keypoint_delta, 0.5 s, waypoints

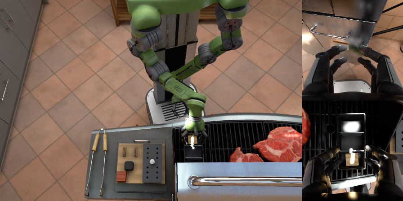R 157 1323 399, 0 90 -44, -100 0 0, 62, tips 19 -39 147, 18 39 146, -18 40 147, -18 -39 146. L 131 1650 667, 17 50 -85, -98 0 -19, 28, tips 18 22 147, 18 -22 147, -18 -22 147, -18 22 147. Base. Camera 2318, -4 90 43, 100 4 0

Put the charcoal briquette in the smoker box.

R446414431504506514495506514t500500500i500500500m500499500r500500500 L500500500496500498505500500t500500500i500500500m500500500r500500500 B500500500
